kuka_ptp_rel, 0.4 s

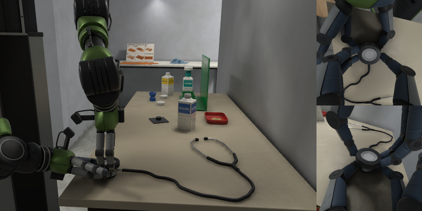R joints 5 -7 48 78 -71 -49, 395 -53 20, 75 61 -25, 66 -70 28, 62, tips 0 -23 147, 12 104 128, -12 10 142. L joints -43 20 51 -9 -109 -14, 395 -48 42, 1 -2 -100, -54 84 -2, 46, tips 0 33 145, 12 -30 146, -12 -30 146. Torso joints 811. Base. Camera 812 -499 344, -50 83 -25, 86 52 1

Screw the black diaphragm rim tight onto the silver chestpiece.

R: GRIP(47.4)
L: PTP_REL {A1 -4.38, A2 -8.72, A3 12.32, A4 -18.82, A5 18.03, A6 -40.36}
L: GRIP(30.6)
